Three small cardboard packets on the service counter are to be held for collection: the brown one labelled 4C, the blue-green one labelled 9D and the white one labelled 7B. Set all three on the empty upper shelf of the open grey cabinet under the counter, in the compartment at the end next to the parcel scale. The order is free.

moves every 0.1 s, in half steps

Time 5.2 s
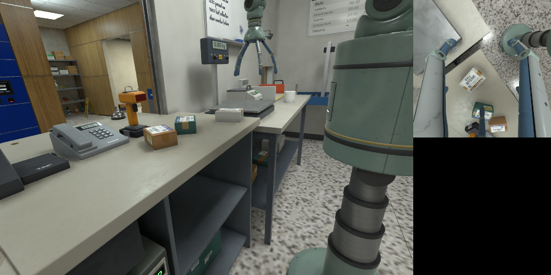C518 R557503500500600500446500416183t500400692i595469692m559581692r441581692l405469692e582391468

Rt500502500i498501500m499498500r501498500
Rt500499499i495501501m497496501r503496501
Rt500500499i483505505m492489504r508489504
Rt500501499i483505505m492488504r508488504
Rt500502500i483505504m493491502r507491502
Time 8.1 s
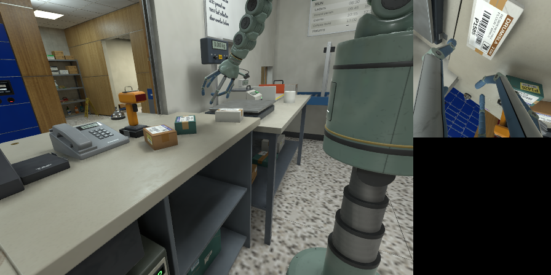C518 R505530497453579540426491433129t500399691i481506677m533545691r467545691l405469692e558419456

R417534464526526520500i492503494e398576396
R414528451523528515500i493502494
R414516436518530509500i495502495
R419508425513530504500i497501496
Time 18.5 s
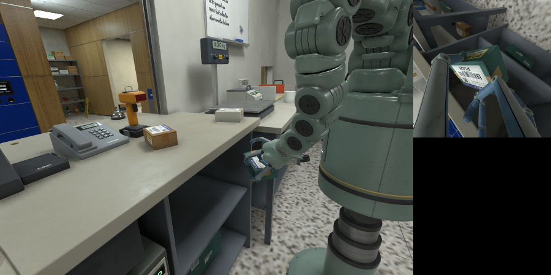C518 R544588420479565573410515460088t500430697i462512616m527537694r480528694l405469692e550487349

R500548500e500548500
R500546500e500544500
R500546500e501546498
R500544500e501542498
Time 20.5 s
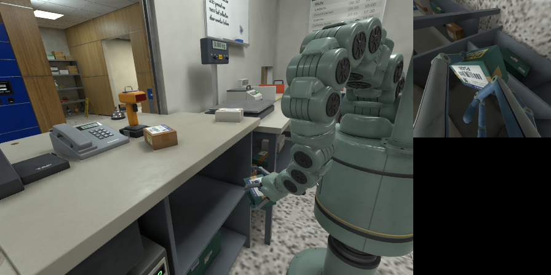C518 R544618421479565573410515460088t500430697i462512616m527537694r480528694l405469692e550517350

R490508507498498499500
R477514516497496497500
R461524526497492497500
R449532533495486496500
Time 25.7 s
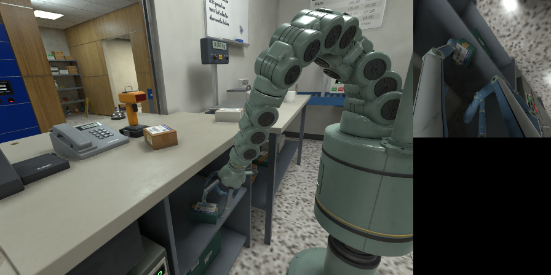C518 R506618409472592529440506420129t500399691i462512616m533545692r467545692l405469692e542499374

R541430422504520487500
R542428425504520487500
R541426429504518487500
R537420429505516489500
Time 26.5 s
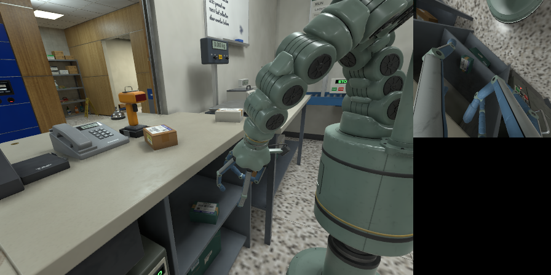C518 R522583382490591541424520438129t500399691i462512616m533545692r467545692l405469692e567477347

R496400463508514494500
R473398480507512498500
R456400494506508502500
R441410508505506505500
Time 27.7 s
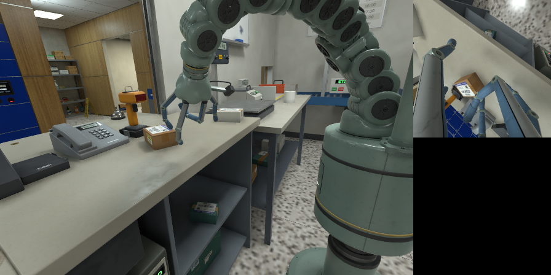C518 R481539398480583552415512448129t500399691i462512616m533545692r467545692l405469692e548463368

R416476561506498516500
R415478563508500517500
R414486561508498517500
R424492555506498516500
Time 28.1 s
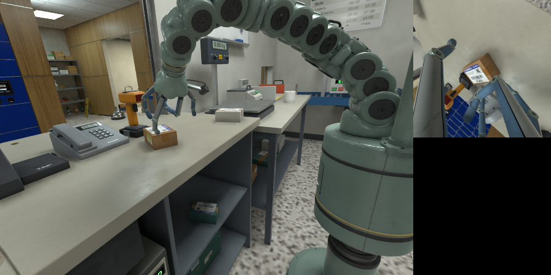C518 R463534411471578556415505448129t500399691i462512616m533545692r467545692l405469692e537469379

R438496549506500514500
R450504538505500512500
R461510526504498509500
R476514518503498505500
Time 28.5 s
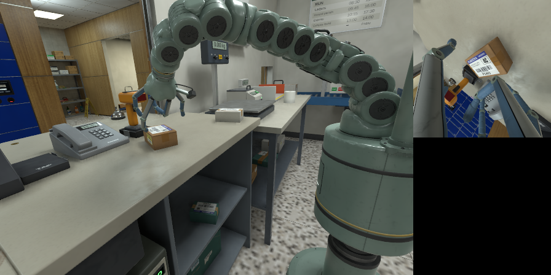C518 R453535419466574558414501449129t500399691i462512616m533545692r467545692l405469692e531475385

R487514511
R495508503501500502500
R499502502501500502500
hold
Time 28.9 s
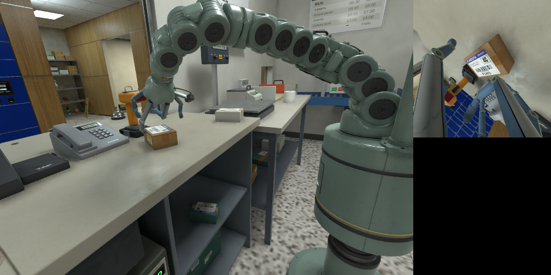C518 R452537420465573559414500448129t500399691i462512616m533545692r467545692l405469692e530477385

hold
hold
R500502500
R498506499
R498510501
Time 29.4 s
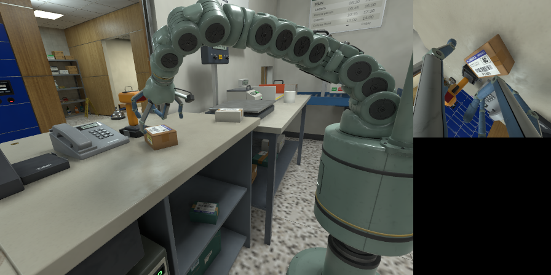C518 R452537420465573559414500448129t500399691i462512616m533545692r467545692l405469692e530477385

R498512501
R500512500
R500510500
R498510499
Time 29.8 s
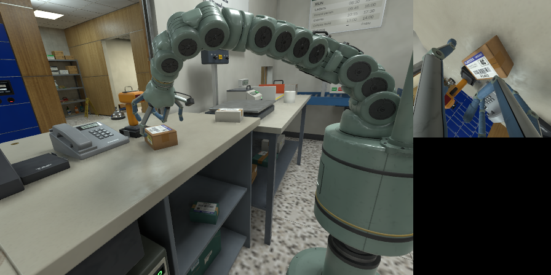C518 R452540420465573559414500448129t500399691i462512616m533545692r467545692l405469692e530478385

R498510499
R499510498
R500510500
R500512500
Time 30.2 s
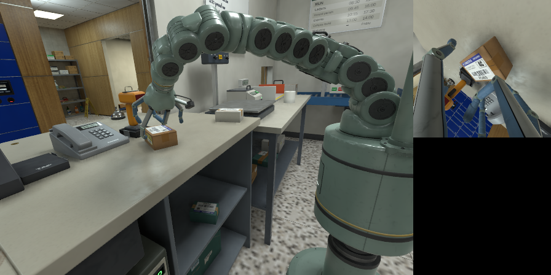C518 R451542420465573559414500448129t500399691i462512616m533545692r467545692l405469692e529479385

R500512500
R500510500
R500510500
R500512500
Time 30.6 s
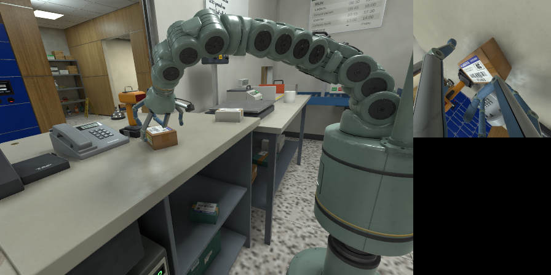C518 R451544420465573559414500448129t500399691i462512616m533545692r467545692l405469692e529480385

R500512500
R500512500
R502512501
R502512501
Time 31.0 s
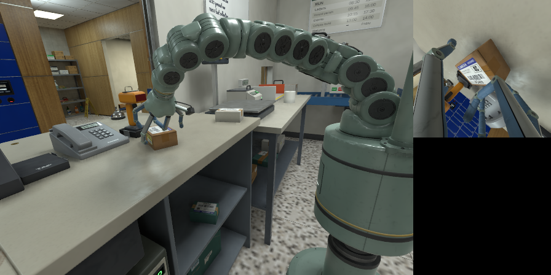C518 R451547420465573559414500448129t500399691i462512616m533545692r467545692l405469692e529481385

R500512500
R500512500
R500512500
R500510500
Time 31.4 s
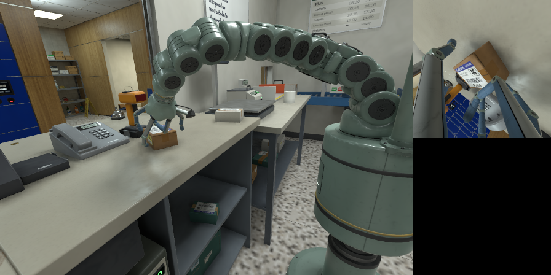C518 R451549420465573559414500448129t500399691i462512616m533545692r467545692l405469692e529483385

R499512498
hold
R500504500
hold
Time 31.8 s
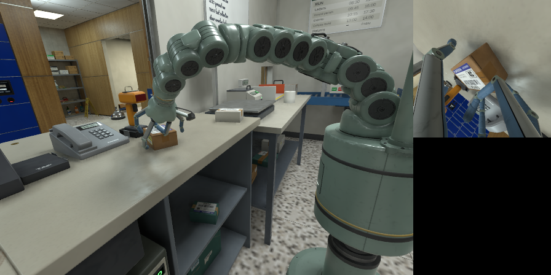C518 R451551420465573559414500448129t500399691i462512616m533545692r467545692l405469692e529483385

hold
hold
Rt500509502m494492500r505493500
Rt500514504m497495501r503496501
Rt500514504m497496501r503496501
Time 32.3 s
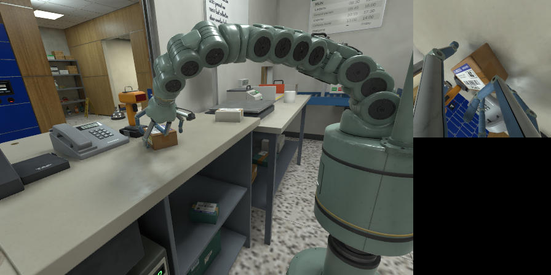C518 R451551420465573559414500448115t500408693i462512616m529540692r471541692l405469692e529483385

Rt500514503m497496501r503496501
Rt500514503m496495501r504495501
Rt500514502m496495501r504495501
Rt500512501m496494500r504495500
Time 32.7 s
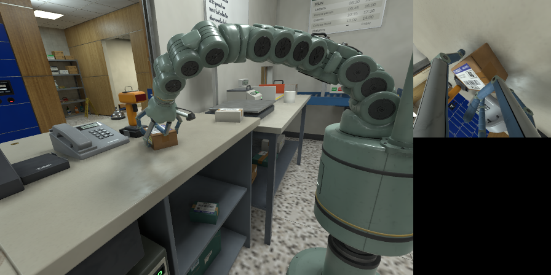C518 R451551420465573559414500448094t500428697i462512616m525535694r474535693l405469692e529483385

Rt500508500m495494500r504494500
Rt500507500m495494500r504494500
Rt500509500m495493499r504494500
Rt500511500r505494500
Rt500513500
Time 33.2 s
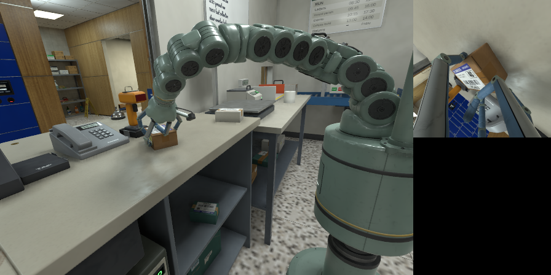C518 R451551420465573559414500448084t500433697i462512616m523532694r477532694l405469692e529483385

Rt500515500m496494499r504494499
R501492498t500515500
R501476496t500516500
R509458492498498499500
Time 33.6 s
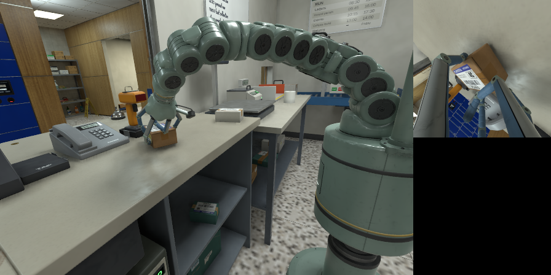C518 R451548420465573558414500448084t500435697i462512616m524532694r477532695l405469692e529482385

R519442483497498497500
R534434468493496494500
R550436450490494491500
R563440441490494491500
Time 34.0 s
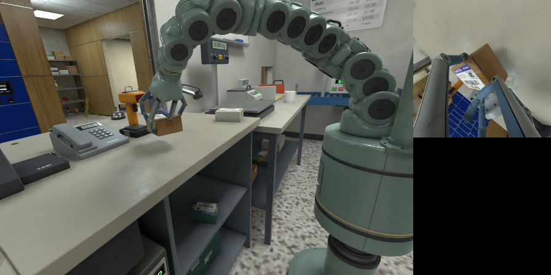C518 R460535411465578552417500445084t500435697i462512616m524532694r477532695l405469692e536470382

R569452432488492490500
R574466430487492488500
R575472426485492487500
R576484424485490485500
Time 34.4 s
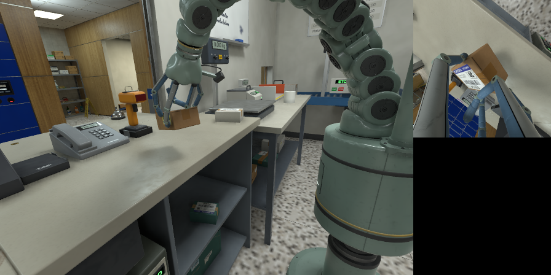C518 R475529396468585542420500439084t500435697i462512616m524532694r477532695l405469692e549456373

R576492424485490485500
R575502426485492485500
R573510425485492485500
R571522427485490485500
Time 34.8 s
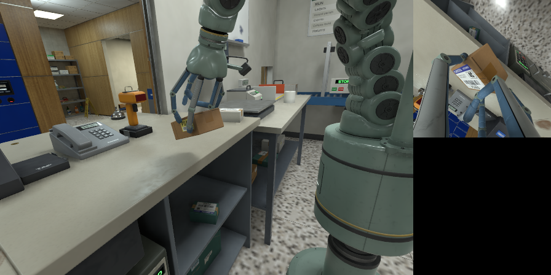C518 R492530379474592531425501434084t500435697i462512616m524532694r477532695l405469692e561449365

R570532430485492485500
R566546436483492485500
R563560441483492485500
R554572449485492487500
